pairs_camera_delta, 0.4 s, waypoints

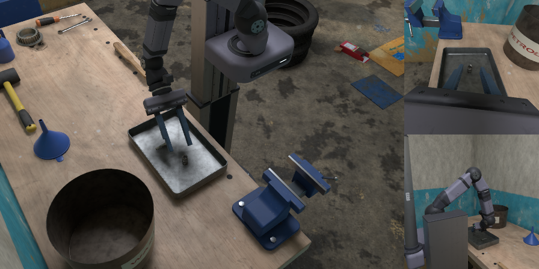R -70 33 1135, 32 95 -1, -91 30 -28, 52. Camera 956, 3 -64 -76

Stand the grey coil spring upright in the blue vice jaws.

position x=+17 y=+44 z=+10 rotation rx=+0.0 ry=-0.1 rz=+0.0 grip=-12
